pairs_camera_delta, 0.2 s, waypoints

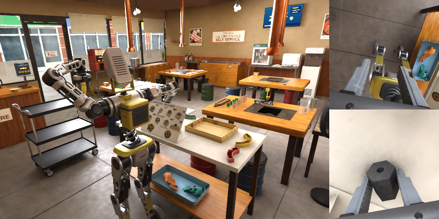R 42 124 2019, 13 99 0, 95 -13 28, 40. L -576 -128 1469, 3 94 33, 67 -26 69, 46. Base. Camera 798, -3 -94 -33

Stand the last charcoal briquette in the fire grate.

R: position x=+0 y=-4 z=-1 rotation rx=+0.1 ry=+0.0 rz=+0.0 grip=-10 | base forward=+0 left=+0 turn_left=+0.0
